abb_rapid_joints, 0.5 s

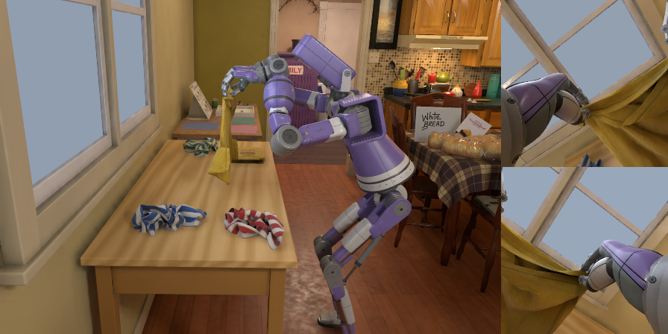R joints 121 41 -55 119 42 -90 58, 571 -109 1232, 57 5 -82, 82 8 57, 0, tips 17 44 122, 22 58 125, 4 56 124, -13 53 121. L joints 103 26 -29 120 28 -104 38, 570 120 1231, 57 -4 -82, -82 6 -57, 1, tips 16 -42 123, 22 -58 126, 4 -57 125, -12 -52 122. Torso joints 390. Base. Camera 508 1755 1450, -2 -95 -30, -100 1 2
T_ROB_R: MoveAbsJ [121.2,41.3,-54.8,119.0,42.3,-89.8,57.6], vmax, fine, tool0;
T_ROB_R: g_MoveTo 0.0;
T_ROB_R: Set_thumb [16.6,44.1,121.7];
T_ROB_R: Set_index [21.5,57.9,124.9];
T_ROB_R: Set_middle [3.7,56.0,124.0];
T_ROB_R: Set_ring [-12.8,53.0,121.3];
T_ROB_L: MoveAbsJ [103.0,25.9,-29.0,119.6,27.7,-104.0,37.7], vmax, fine, tool0;
T_ROB_L: g_MoveTo 0.5;
T_ROB_L: Set_thumb [15.7,-42.0,122.8];
T_ROB_L: Set_index [22.0,-57.6,125.8];
T_ROB_L: Set_middle [4.0,-57.4,125.2];
T_ROB_L: Set_ring [-12.5,-51.6,121.8];
Set_torso [390.3];
Set_base [0.0,0.0,0.0];

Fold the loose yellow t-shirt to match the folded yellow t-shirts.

T_ROB_R: MoveAbsJ [122.0,43.0,-52.9,122.5,46.1,-94.0,58.9], vmax, fine, tool0;
T_ROB_R: Set_thumb [17.1,52.6,118.4];
T_ROB_R: Set_index [20.3,49.7,121.7];
T_ROB_R: Set_middle [3.8,54.2,123.2];
T_ROB_R: Set_ring [-12.8,52.9,121.3];
T_ROB_L: MoveAbsJ [104.8,27.5,-28.8,122.8,31.7,-108.9,40.4], vmax, fine, tool0;
T_ROB_L: g_MoveTo 0.0;
T_ROB_L: Set_thumb [16.7,-54.8,117.8];
T_ROB_L: Set_index [20.8,-46.4,121.7];
T_ROB_L: Set_middle [4.3,-52.5,123.1];
T_ROB_L: Set_ring [-12.5,-51.5,121.8];
Set_base [0.0,-0.1,0.0];
